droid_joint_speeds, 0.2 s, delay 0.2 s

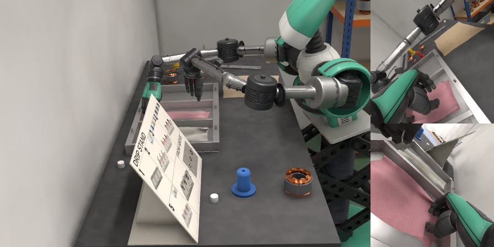R joints 99 36 -82 50 119 -70 -72, 690 -204 21, 11 4 -99, 20 98 6, 23, tips 14 28 124, 21 66 125, 4 66 125, -13 67 122, -28 69 109. L joints 114 10 -88 73 121 -67 -42, 513 -134 116, 0 -1 -100, 20 98 -1, 24, tips 15 -27 124, 21 -67 125, 4 -66 125, -13 -67 122, -27 -69 109. Torso joints 144. Base. Camera 744 1476 845, -9 -88 -46, -99 14 -7

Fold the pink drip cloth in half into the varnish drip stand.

[0.00, -0.02, 0.00, -0.01, 0.00, 0.00, 0.01, 0.60, 0.005, -0.014, 0.000, 0.000, 0.013, 0.000, 0.000, 0.012, 0.000, 0.000, 0.007, 0.000, 0.000, 0.012, 0.000, 0.00, 0.00, 0.00, 0.00, 0.00, 0.00, 0.00, 0.75, 0.000, 0.000, 0.000, 0.000, 0.000, 0.000, 0.000, 0.000, 0.000, 0.000, 0.000, 0.000, 0.000, 0.000, 0.000, 0.000, 0.000, 0.000, 0.00]
